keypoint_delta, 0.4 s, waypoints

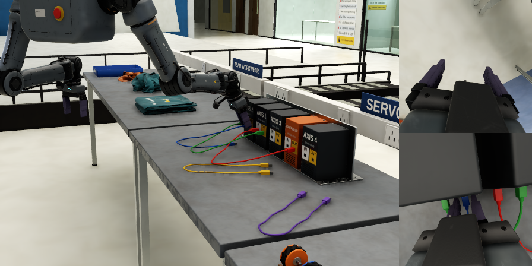R 198 501 2035, 39 91 14, 32 0 -95, 28. L -547 465 2098, 0 100 0, 82 0 -57, 94. Base. Camera 587, 0 26 97, 100 0 0

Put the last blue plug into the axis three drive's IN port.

R492491498504498500504498500 L500500500 B500500500
